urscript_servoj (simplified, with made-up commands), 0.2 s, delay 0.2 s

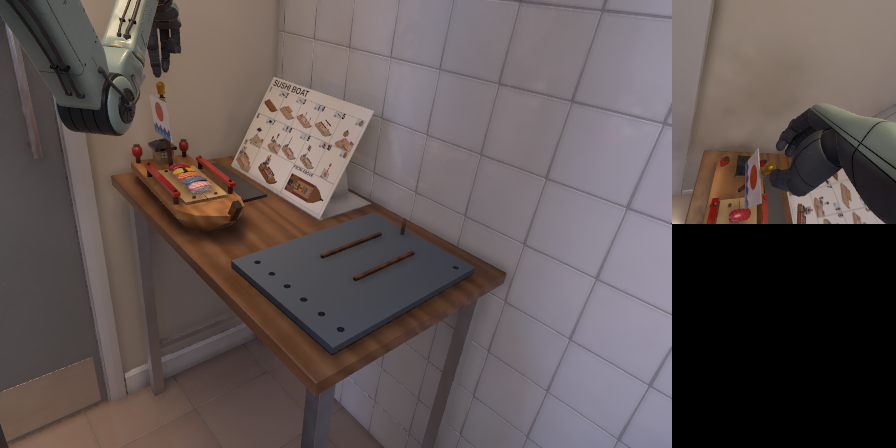R joints -66 27 109 7 -96 -8, 285 580 1155, 1 5 -100, 21 98 5, 32, tips 19 30 149, 31 81 150, 9 81 149, -13 48 80. Torso joints 790. Base. Camera 230 -644 1372, 38 80 -46, 92 -37 10
servoj([-1.1548, 0.4729, 1.8957, 0.1305, -1.6796, -0.1410])
rq_move(184)
set_thumb([0.019, 0.030, 0.149])
set_index([0.031, 0.081, 0.150])
set_middle([0.009, 0.081, 0.149])
set_ring([-0.013, 0.048, 0.080])
set_torso([0.790])
set_base([0.000, 0.000, 0.0000])

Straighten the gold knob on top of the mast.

servoj([-1.1547, 0.4286, 1.8615, 0.1302, -1.6024, -0.1513])
rq_move(185)
set_base([0.000, 0.000, 0.0002])
